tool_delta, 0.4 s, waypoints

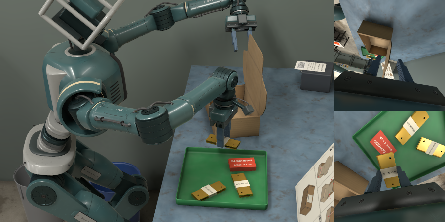R 138 948 1433, -1 100 -1, -45 -1 -89, 40. L 249 846 1888, 4 70 -71, 100 2 7, 44. Base. Camera 1040, -2 51 86, 100 4 0

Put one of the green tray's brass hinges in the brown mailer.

R516410466500501460490 L501501501 B500500500
